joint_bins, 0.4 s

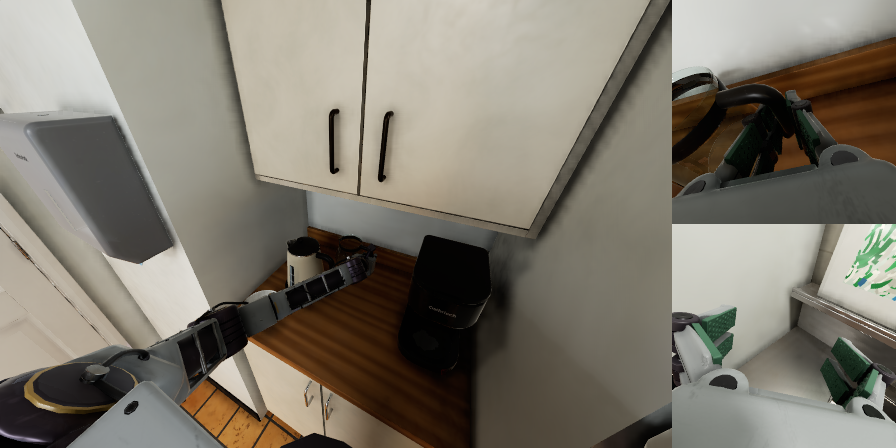R joints -1 43 55 113 -79 93 -25, 452 -520 463, 72 60 -35, 58 -79 -17, 112. L joints 36 31 -45 78 0 -40 -126, 814 249 108, 88 3 -47, 4 -100 1, 16. Torso joints 501. Camera 107 40 724, 75 40 -52, 46 -89 0

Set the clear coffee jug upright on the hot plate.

128 129 128 127 128 128 128 255 107 157 123 186 145 128 117 0 127
